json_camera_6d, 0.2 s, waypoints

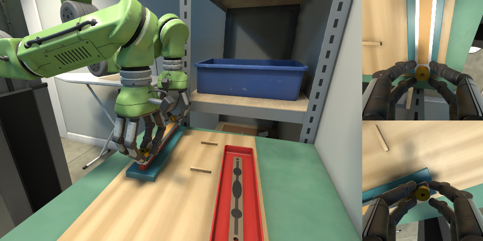R -86 67 443, 0 93 37, -58 30 -76, 22, tips 18 -19 147, 18 19 147, -18 19 147, -18 -19 146. L -24 -15 648, 1 93 37, -97 -9 24, 22, tips 18 19 147, 18 -19 147, -18 -18 147, -18 19 146. Base. Camera 297, -1 -93 -37
{"right": {"position": [-0.086, 0.067, 0.443], "rotation": [0.815, 0.213, -0.539, -0.580, 0.304, -0.756], "gripper": 0.022, "thumb": [0.018, -0.019, 0.147], "index": [0.018, 0.019, 0.147], "middle": [-0.018, 0.019, 0.147], "ring": [-0.018, -0.019, 0.146]}, "left": {"position": [-0.024, -0.015, 0.648], "rotation": [-0.253, 0.356, -0.900, -0.967, -0.087, 0.238], "gripper": 0.022, "thumb": [0.018, 0.019, 0.147], "index": [0.018, -0.019, 0.147], "middle": [-0.018, -0.018, 0.147], "ring": [-0.018, 0.019, 0.146]}, "base": [0.000, 0.000, 0.000]}

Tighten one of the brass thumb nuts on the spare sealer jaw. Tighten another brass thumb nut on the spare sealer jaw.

{"right": {"position": [-0.086, 0.067, 0.442], "rotation": [0.966, 0.094, -0.240, -0.258, 0.358, -0.898], "gripper": 0.021, "thumb": [0.018, -0.019, 0.147], "index": [0.018, 0.019, 0.147], "middle": [-0.018, 0.019, 0.147], "ring": [-0.018, -0.019, 0.146]}, "left": {"position": [-0.024, -0.015, 0.648], "rotation": [0.128, 0.363, -0.923, -0.992, 0.052, -0.117], "gripper": 0.021, "thumb": [0.018, 0.019, 0.147], "index": [0.018, -0.019, 0.146], "middle": [-0.018, -0.018, 0.147], "ring": [-0.018, 0.019, 0.147]}, "base": [0.000, 0.000, 0.000]}
